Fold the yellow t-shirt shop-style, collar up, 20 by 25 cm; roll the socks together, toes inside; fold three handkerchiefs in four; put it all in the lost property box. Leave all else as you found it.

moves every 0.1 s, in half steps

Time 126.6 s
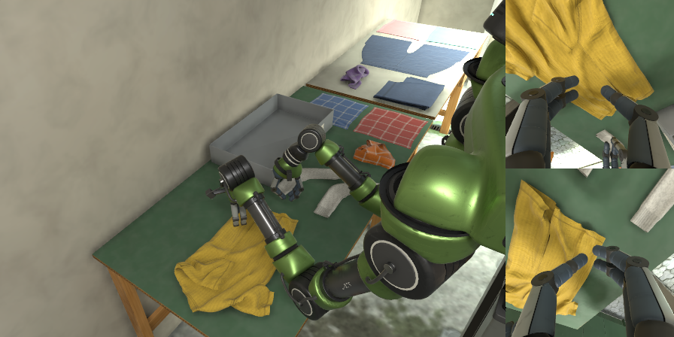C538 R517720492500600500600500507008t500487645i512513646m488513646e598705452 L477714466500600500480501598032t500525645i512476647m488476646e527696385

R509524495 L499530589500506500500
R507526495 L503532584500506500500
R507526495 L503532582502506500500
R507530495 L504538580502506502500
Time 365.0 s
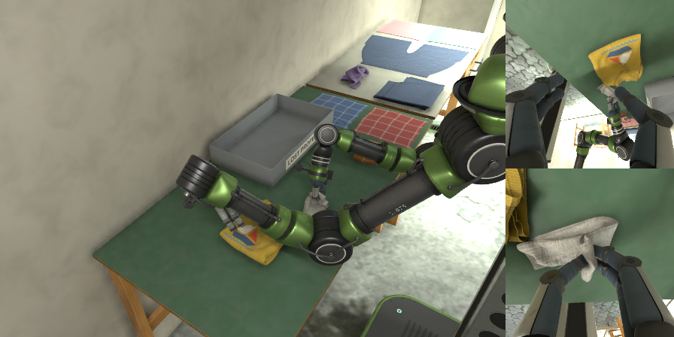C538 R545736508505599510539489591000t500494647i512508647m488507648e632696500 L476684438534593513466499594075t500546645i512454647m488455646e536677409

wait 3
R499500492512502496500
R494500483523502491500
R491502475533504488500
R488504473536504485500
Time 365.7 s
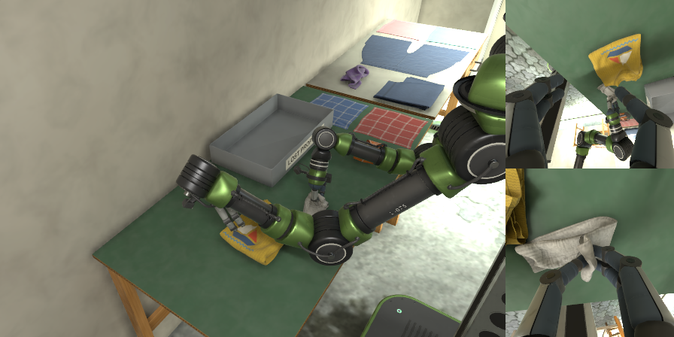C538 R544736506509598519540479589000t500494647i512508648m488507648e630695498 L476684438534593513466499594075t500546645i512454647m488455646e536677409

R491508477538504485500
R491510479538504485500
R493512481536502485500
R494514483536502485500
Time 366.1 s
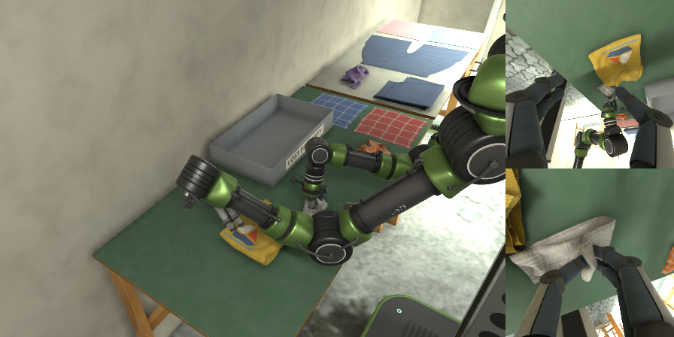C538 R543738503518590539539457582000t500494647i512508648m488508648e625693493 L476684438534593513466499594075t500546645i512454647m488455646e536677409

R496518484536500483500
R496522484536500483500
R498526486536500483500
R498528488532500486500
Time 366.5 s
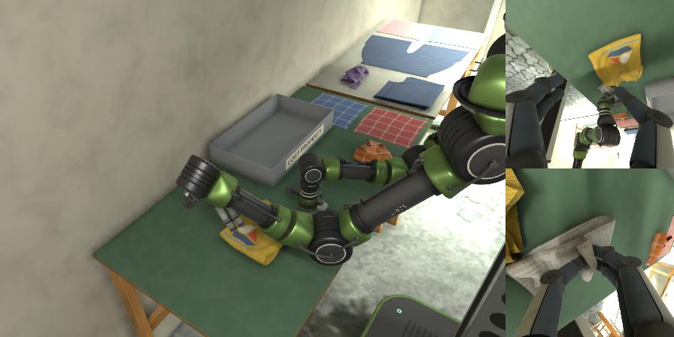C538 R542741501527578556534438571000t500494647i512508648m488508648e619690489 L476684438534593513466499594075t500546645i512454647m488455646e536677409

R501522492523500491500
hold
hold
R502498500502500500500
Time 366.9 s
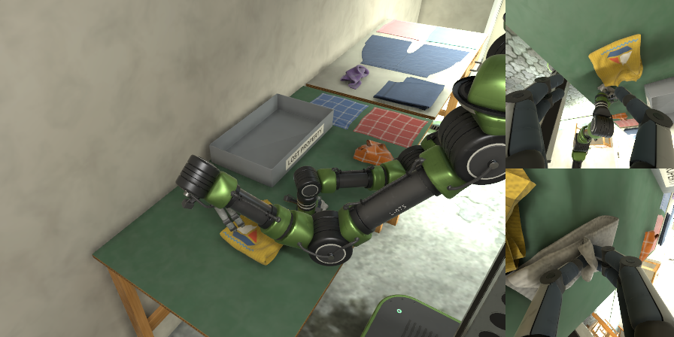C538 R541743500530571564531430564000t500494647i512508648m488508648e617688486 L476684438534593513466499594075t500546645i512454647m488455646e536677409

hold
hold
hold
hold
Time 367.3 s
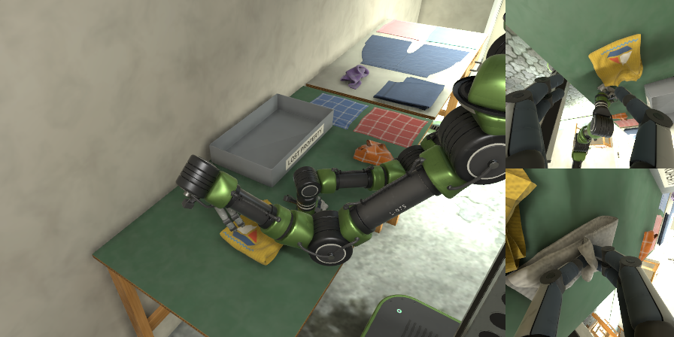C538 R541743500530571564531429564000t500494647i512508648m488508648e616688486 L476684438534593513466499594075t500546645i512454647m488455646e536677409

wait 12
R504500501498500500500
R505496505496500502500t500510494i500492496m500491495
R505494507492500503500t500494498i500506499m500505498
R505492509489500506500t500478499i500520499m500520499
